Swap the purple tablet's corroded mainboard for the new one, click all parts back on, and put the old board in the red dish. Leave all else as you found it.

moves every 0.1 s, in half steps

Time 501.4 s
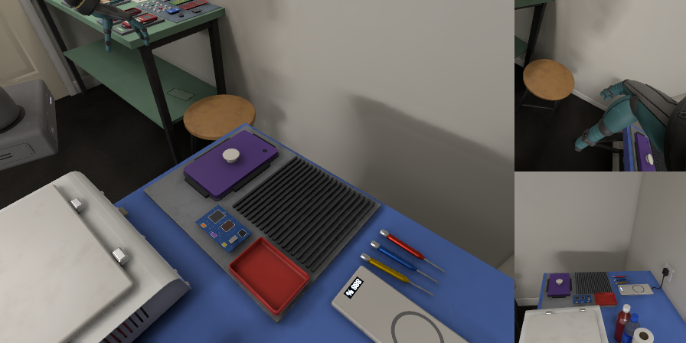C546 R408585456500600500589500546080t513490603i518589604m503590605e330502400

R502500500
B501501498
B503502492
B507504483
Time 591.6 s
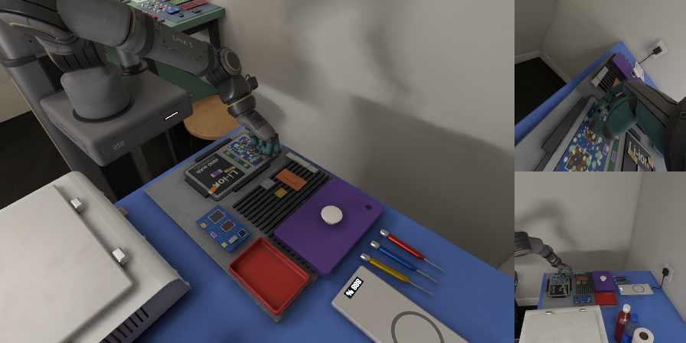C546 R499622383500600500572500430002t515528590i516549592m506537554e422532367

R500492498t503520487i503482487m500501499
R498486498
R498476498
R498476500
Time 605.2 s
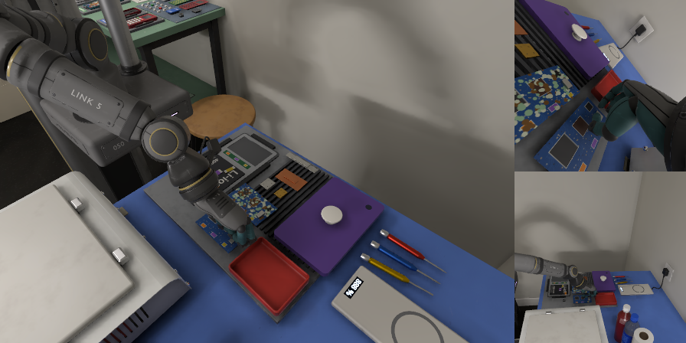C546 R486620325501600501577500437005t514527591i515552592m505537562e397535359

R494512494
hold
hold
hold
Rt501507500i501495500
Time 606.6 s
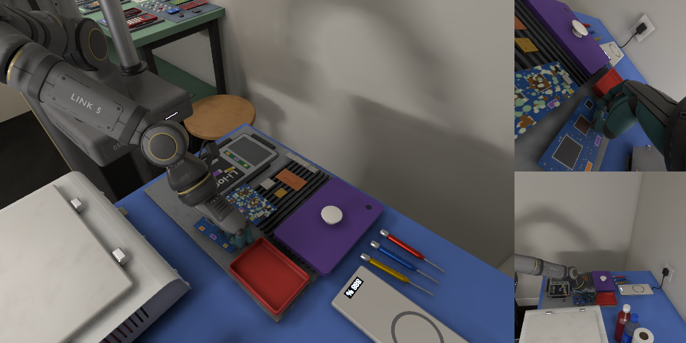C546 R485621325501600501577500437000t514531590i516548591m506537559e397536359

Rt505525479m500500497
R500506498
hold
Ri506476479m500500498
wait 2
R500496498t505523482i505478482m500501498
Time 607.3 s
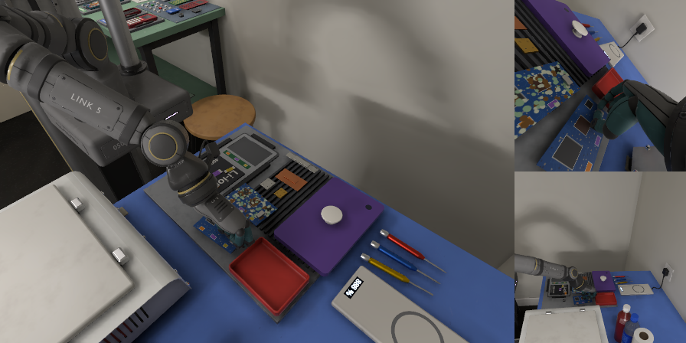C546 R485621325501600501577500437000t514531591i516548592m506537555e398536359

R500492498t505521484i505480484
R500482498t504520486i504481486
R500472500t504519487i504482487
R500468500t504518487i504483488
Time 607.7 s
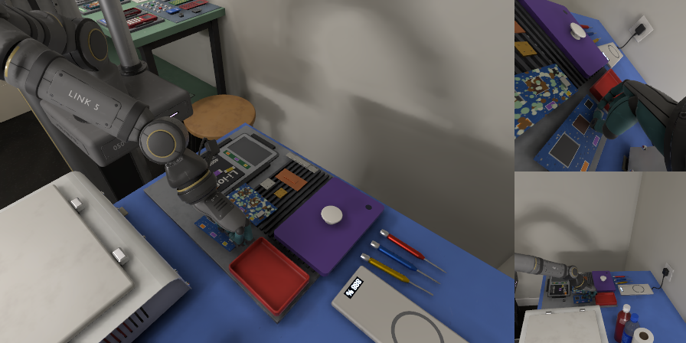C546 R485619325501600501577500437000t514531591i516548592m506538553e397534360

R498470500
Rt504517488i504484489
R500490500t503517488
hold
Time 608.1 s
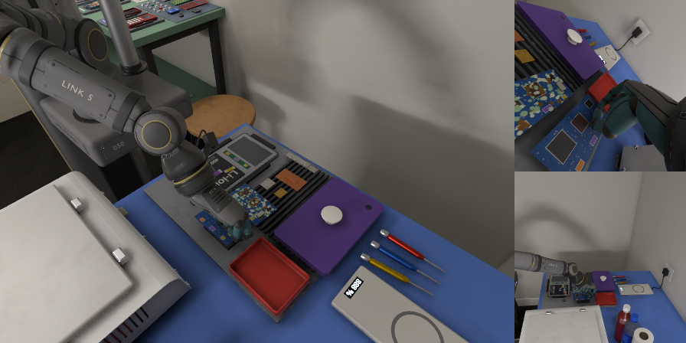C546 R485615325501600501577500437000t515531591i515548592m506538553e396533361

hold
Ri503485490
hold
R501500510
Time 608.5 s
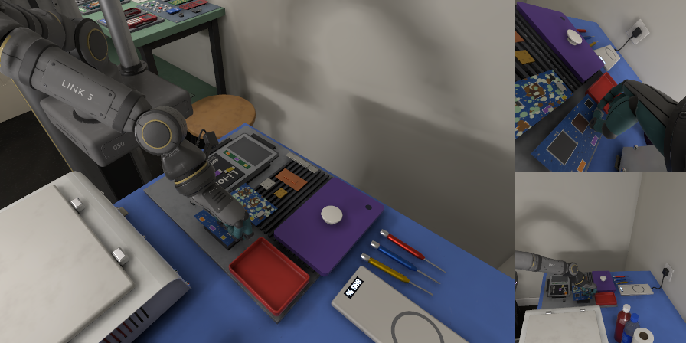C546 R485615325501600501577500437000t515531591i516548592m506538553e396533361

R506500528500498500500
R511500557
R517500583t502516490e515476517
R520502601500498500500e519474519
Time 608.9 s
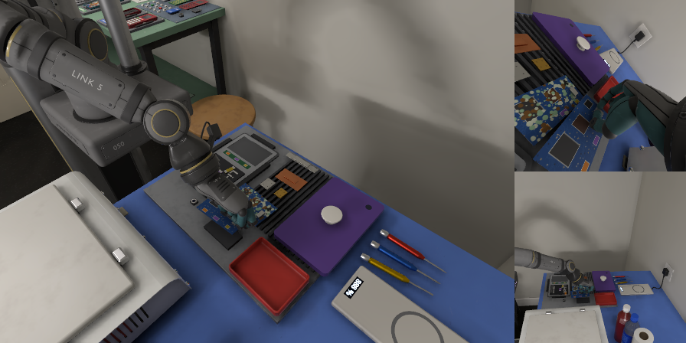C546 R487615333501600501578500437000t515531591i516548592m506538553e398530363

R522502611500496502500e523478517
R522502615
R522502615502496500500
R524500615
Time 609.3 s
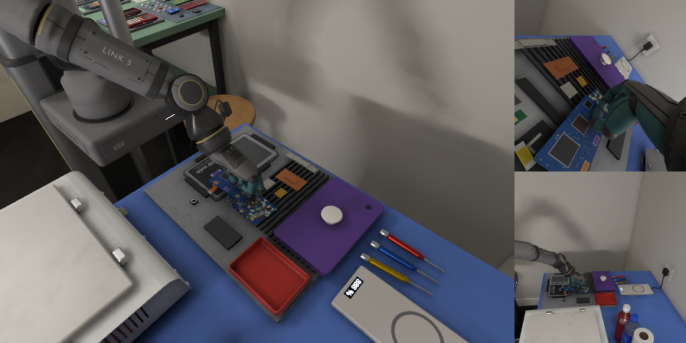C546 R490615351500600501579500439000t515531591i516548592m506538553e402526366

R524502615
R522502611502498500500
R520502607e542500508
R517506591500496500500e540506504
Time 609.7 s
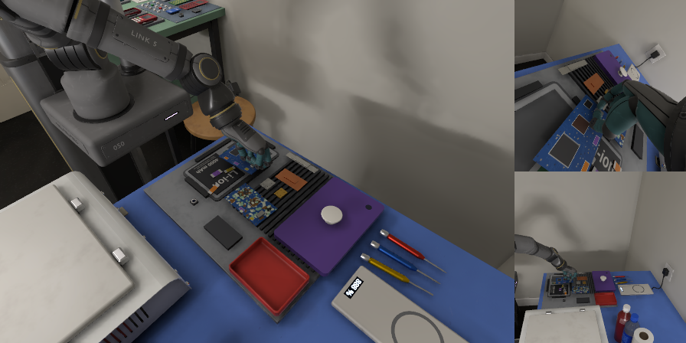C546 R494616370500600501580501439000t515531591i516548592m506538553e408525368

R514510567
R508512540
hold
hold
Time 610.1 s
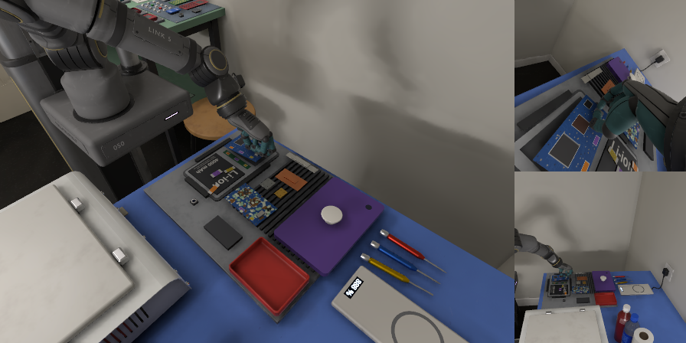C546 R496618379500600501580500441000t515531591i516548592m506538553e413526368

hold
hold
R500508500500502496500
R500514500500504494500
R498518502500506494500
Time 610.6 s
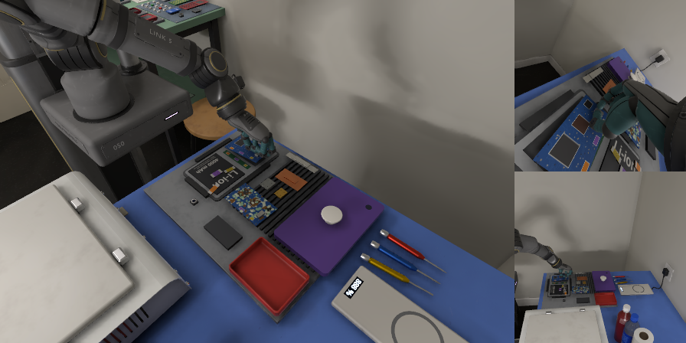C546 R496619379502600501580499440000t515531591i516548592m506538553e413527367

R496514502500506494500
R496510502500506498500
R496506502502506502500
R498506502506510506500
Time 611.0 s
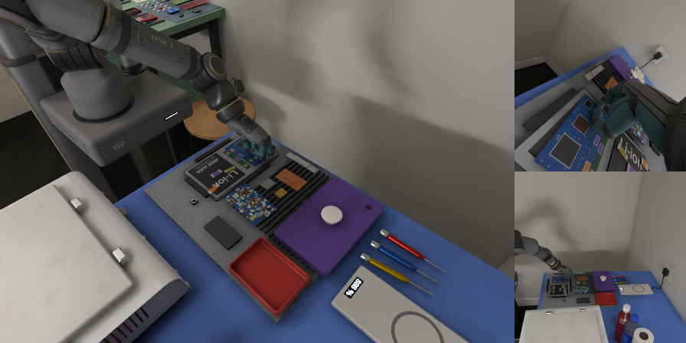C546 R495621380504600501578498437000t515531591i516548592m506538553e414528367

R500506502510512509500
R504506502510512505500
R504504502508510500500
R502502500506506496500
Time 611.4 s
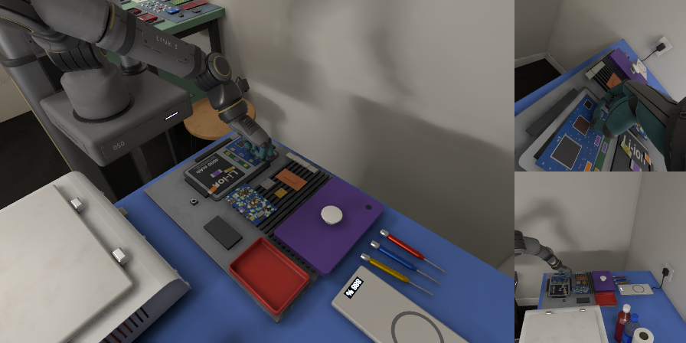C546 R496622380501600506574503432000t515531591i516548592m506538553e416529366

R502502500506502494500t502512493i502488493
Rt501504498i501496498
Rt500499500i501500500
Rt500499500i500501500
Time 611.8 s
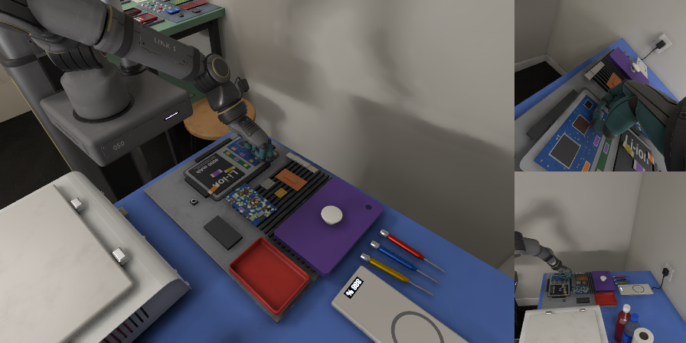C546 R496622380503600508573503432000t515530591i516548592m506538553e415529366

Rt500498500i500503500
R500500498t500497500i499503500
Rt500494500i499506500m500500501
Rt500495500i499504500m500499504
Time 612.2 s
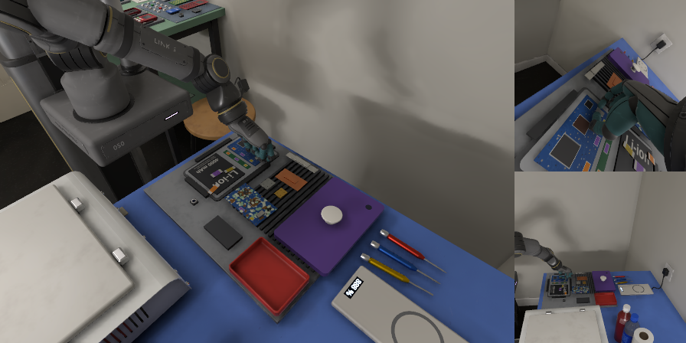C546 R496622380503600509573503432005t514527591i516551592m506538553e415529366

Rt500497500i499504500m500498506
Rm500499506
Rm500500505
Ri499500500m500500504
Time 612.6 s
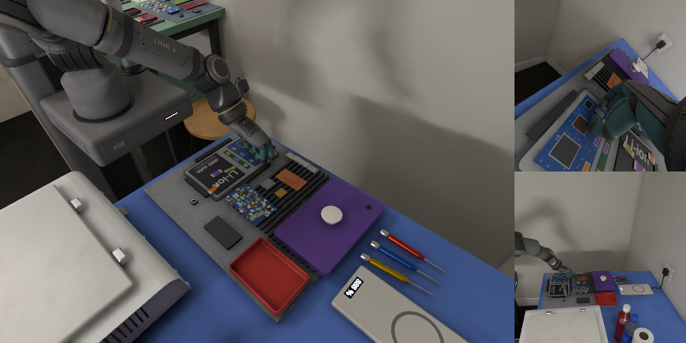C546 R496622380503600509573503432009t514524591i515555592m506536560e415529366

Ri500499500
hold
hold
R500500500492496504500t500501500
R502500500484494507500t500503499i500497499m500500499
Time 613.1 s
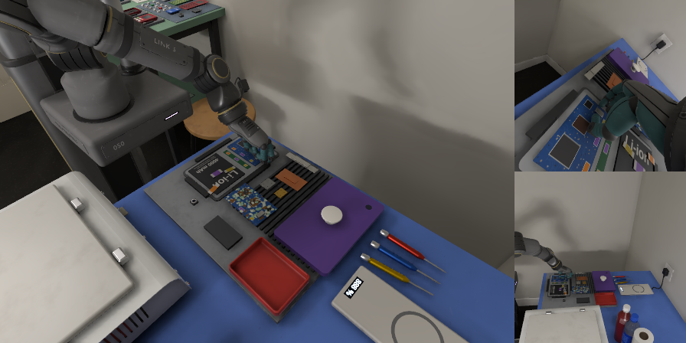C546 R496622380503600508573503432008t514524591i515554592m506536562e415529366

R502500500484494507500t501505498i501495498m500500497
hold
Rm500500497
R500498498498500500500t500502499i500498499m500500497
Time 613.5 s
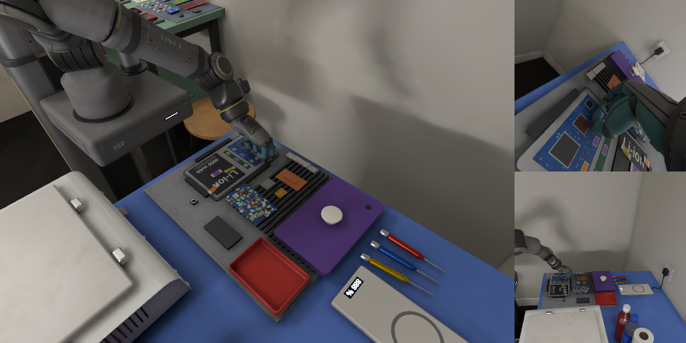C546 R496622380500600501575501434001t515529589i516550590m506536559e418529367

R500498500t500500502i500497502m500500503
Rt499501502
Rt499502502i500497502
Rt499500500i500500499
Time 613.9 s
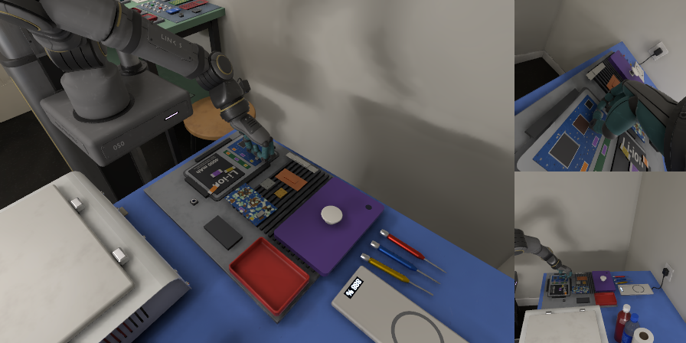C546 R496622380500600500575500434000t514530590i515548591m506536562e418528367

Rt500502498i500498498m500501500
Ri501497498m500500498
Rt501503499m500500497
Rt501504499i501496499
Rm500500497
R500502498i500496498m500500497
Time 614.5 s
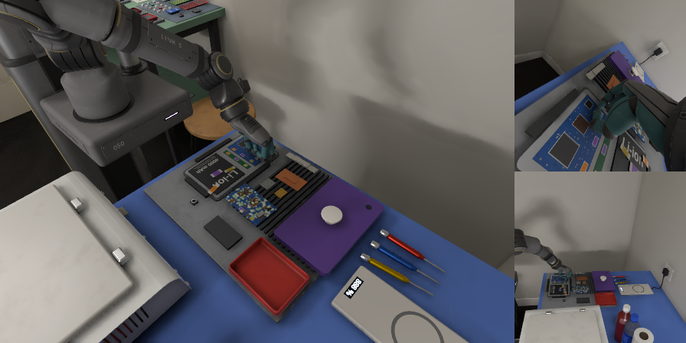C546 R496622380500600500575500434000t515530590i516548591m506536558e418528367

hold
Ri500497499
Rt500501500i500499500m500500501
Rt500499500i500501500
Ri500502500
Rt500497500i500503500
Rt500497500i500503500
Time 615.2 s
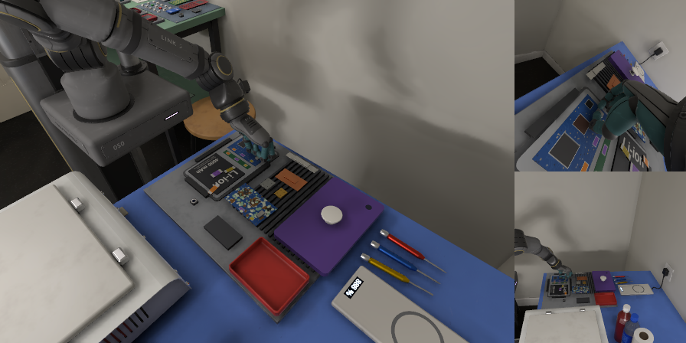C546 R496622380500600500575500434001t515529590i515549591m506536558e418529367

Rt500495500i500504500
Rt500497500i500504500
Ri500504500
hold
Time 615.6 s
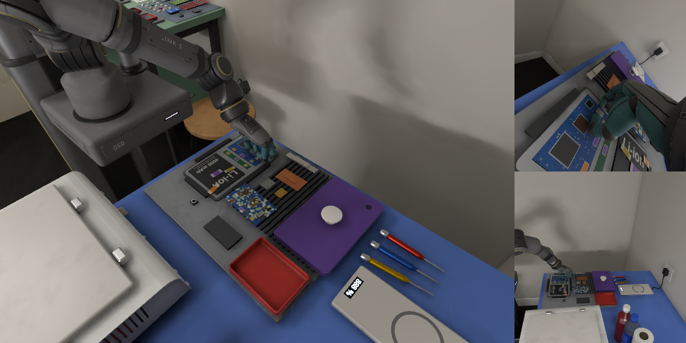C546 R496622380500600500575500434007t515525590i515553591m506536558e418529367

Ri500500501
Ri500499500
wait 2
R498480496t500499500i500502500m500500501
R491464489i499502500m500500503
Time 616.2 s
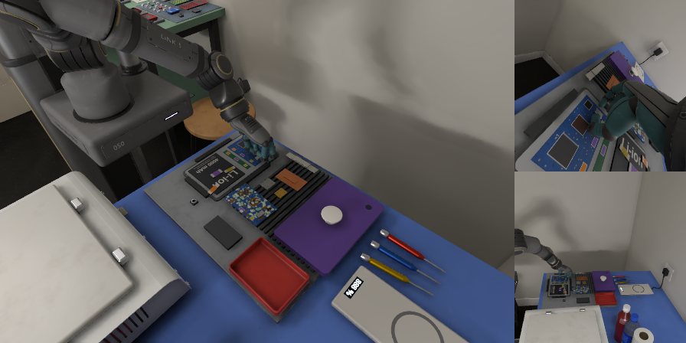C546 R496621380500600500575500434008t515524590i515554591m506536558e417528368

R464462466500502500500m500500504
R435474440t500499500
R412488419500504500500e403470507
R401496408500504500500
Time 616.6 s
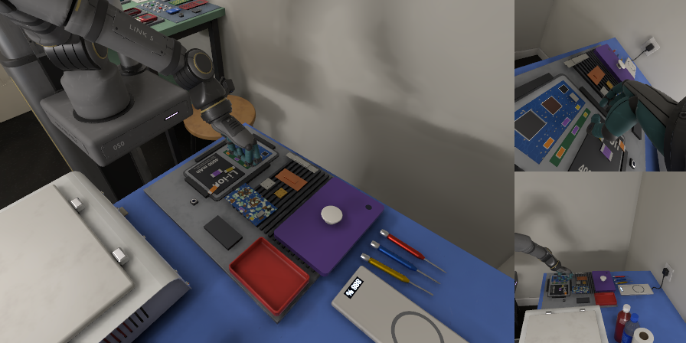C546 R486617370500600500574500433010t515523590i515555591m506536562e406522369

R397500406500504500500
R397500406500504500500
R401500410500504500500
R410502419500504502500
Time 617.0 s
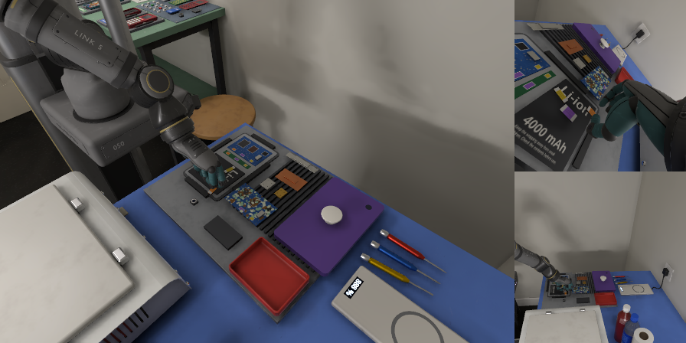C546 R469617355501600500573500431010t515523590i515555591m506536562e390519373

R435514440500504502500
R462522464
R483522483
hold
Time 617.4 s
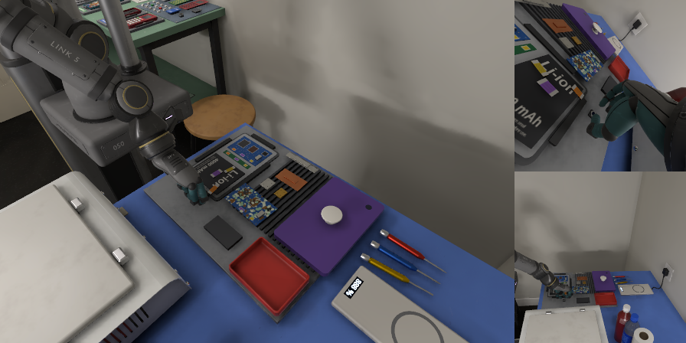C546 R463619349500600500572500430010t515523590i515555591m506536562e385520373

hold
hold
hold
R502506498
R504514500
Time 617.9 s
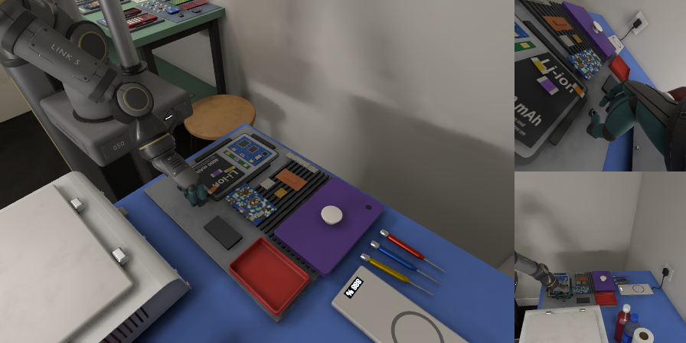C546 R463620349500600500572500430010t515523590i515555591m506536562e384520373

R504518500
R502516500
R500512498
hold
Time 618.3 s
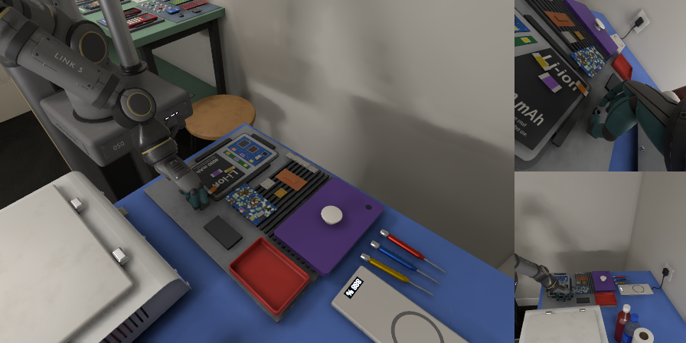C546 R463623349500600500572500430010t515523590i515555591m506536562e384523370

R502502500
hold
hold
Rt500502500i500498500
Rt500505500i500496500
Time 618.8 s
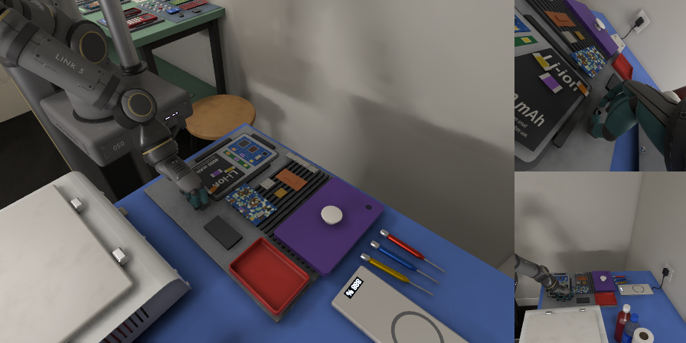C546 R463623349500600500572500430009t515524590i515555591m506536562e385523369

Ri500496500
Ri501495500
Ri501495500
hold
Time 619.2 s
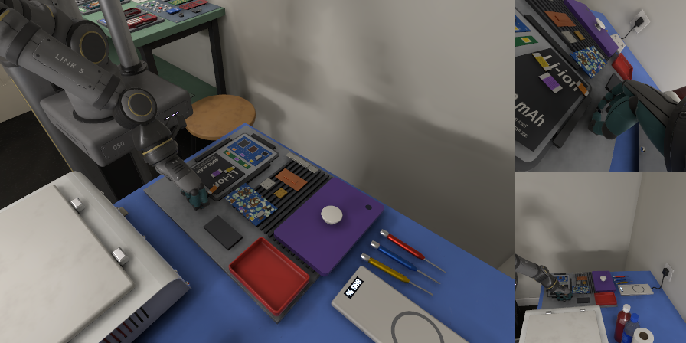C546 R463623349500600500572500430003t515528590i515550592m506536562e385523369

Rt500497500i500499500
Rt500500499i500498499
Rt500502498i500498498m500500498
Ri500496498m500500497
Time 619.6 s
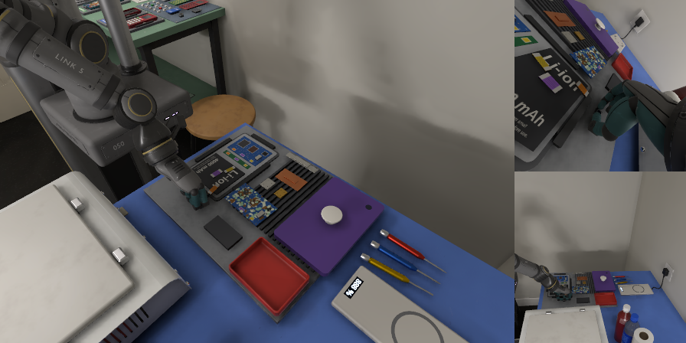C546 R463623349500600500572500430003t514527590i515549591m506536561e385523369

Rt501504499
Ri501496498m500500497
Rt501505499i501495498m500500497
Rt501506498i501494498
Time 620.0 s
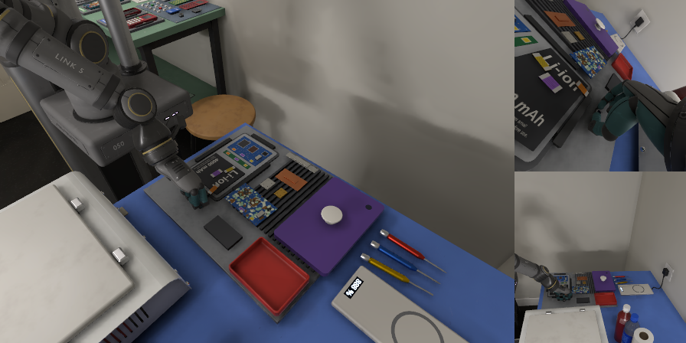C546 R463623349500600500572500430003t515527590i516548591m506536557e385523369

Rm500500497
Ri501494497
hold
R500492500t501509496i502492495m500501498
R500478500i502491495
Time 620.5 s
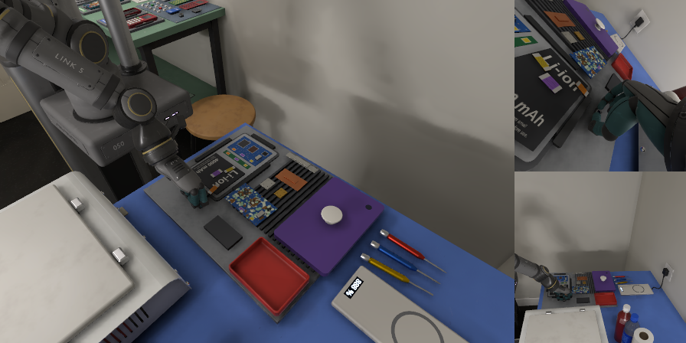C546 R463623349500600500572500430003t515527590i516548592m506537555e385523370

R512466509t501510496
R531462528m500501499
R555470551
R576482570
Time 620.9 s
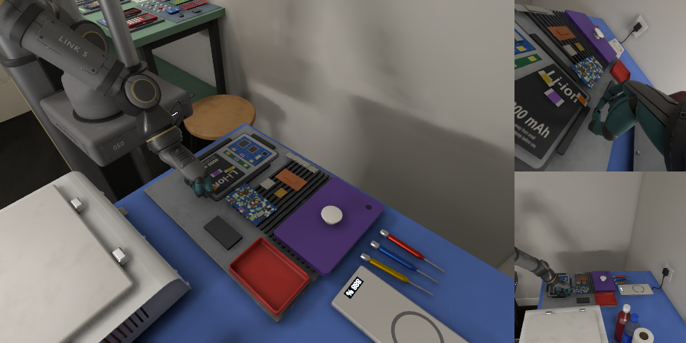C546 R467617353500600500572500430003t515527591i517548592m506538553e388519373

R590492581
R595496587
R597498591
R597498591
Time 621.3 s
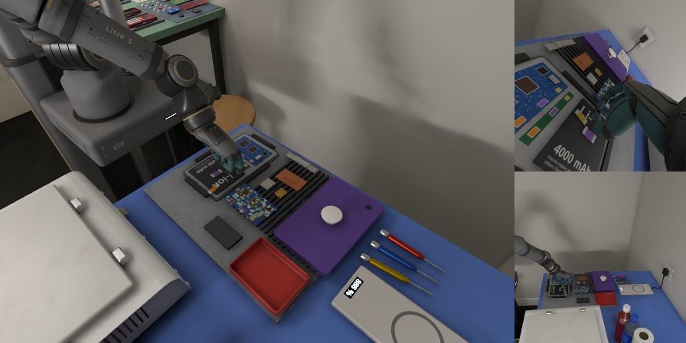C546 R482616366500600500572500430003t515527591i517548592m506538553e401521370

R593500589502500498500
R588500583e592532497
R570504566e578532500
R548514545e558528499
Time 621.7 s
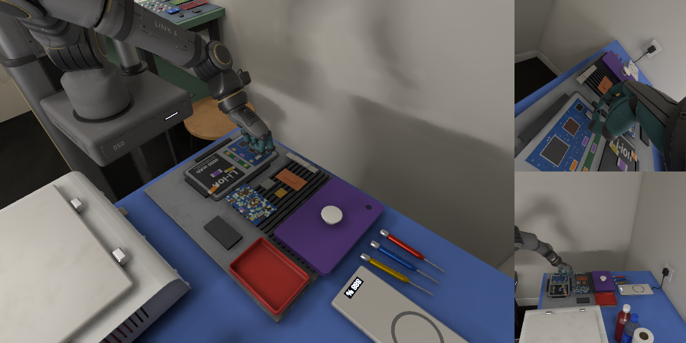C546 R497616380500600501571500430003t515527591i517548592m506538553e417526369

R525518523e536520498
hold
hold
R500502500
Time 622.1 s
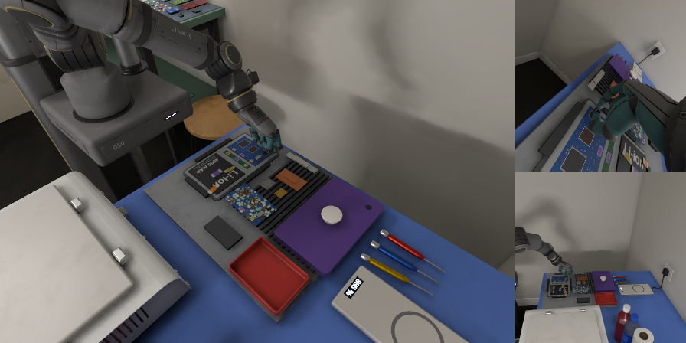C546 R500619383500600501571500430003t515527591i517548592m506538553e421528369

hold
hold
R498506500498504500500
R498512500498508500500
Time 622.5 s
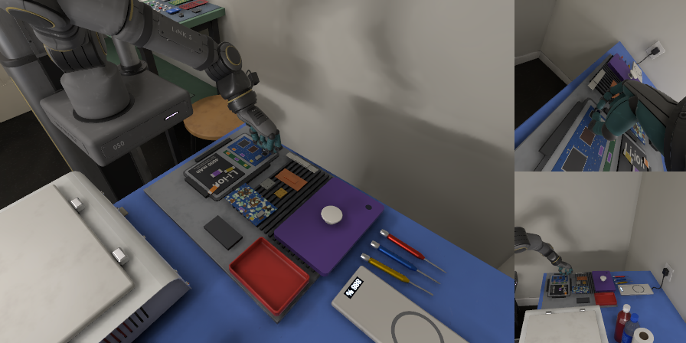C546 R500619384500600500571500429003t515527591i517548592m506538553e422528369

R498516500498508500500
R498518498
R498518498
R498518500
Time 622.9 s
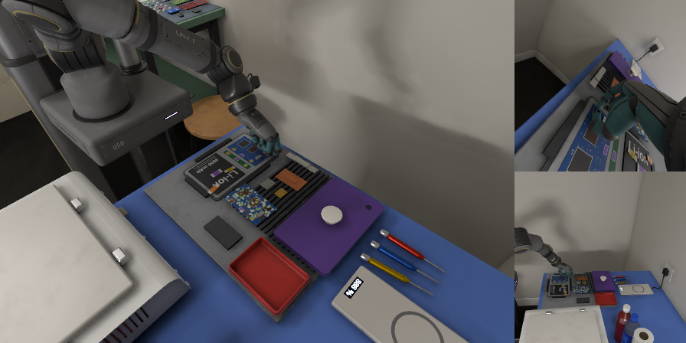C546 R500621383501600499569499427003t515527590i517548592m506538553e423529369

hold
R500516500502502502500
hold
hold
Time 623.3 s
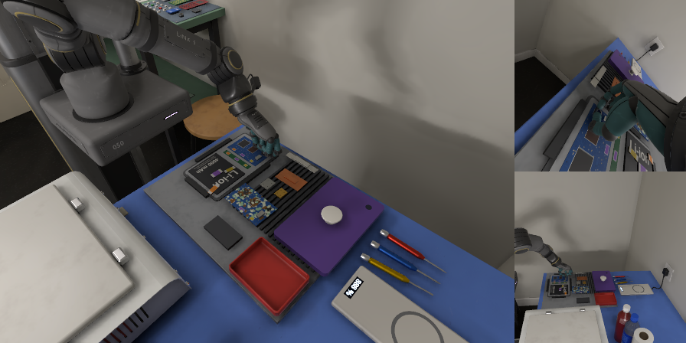C546 R500622383501600500568499427004t515527589i517548591m506538553e424530369

hold
R498508500
R498504498
R498498498
R500496500t501508498i500493497
